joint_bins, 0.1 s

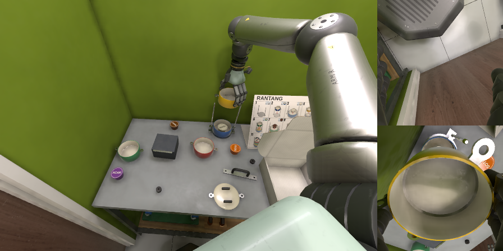R joints 116 40 -137 56 -76 33 -87, 625 -483 1092, 0 1 -100, -99 -16 0, 106, tips 0 -62 145, 23 58 147, 0 62 146, -23 58 147. L joints -42 5 -9 126 0 -97 -46, 163 197 755, -22 0 -98, -56 82 12, 126, tips 0 76 145, 23 -74 147, 0 -74 147, -23 -74 147. Torso joints 813. Base. Head -24 46. Camera 127 -34 1541, 63 -28 -72, -41 -91 0

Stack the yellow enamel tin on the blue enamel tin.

125 129 129 129 131 126 130 185 128 128 128 128 128 128 128 128 128 128 128 128 128 128 128 128 128 128 128 255 128 128 128 128 128 128 128 128 128 128 128 128 128 128 128 128 128 128
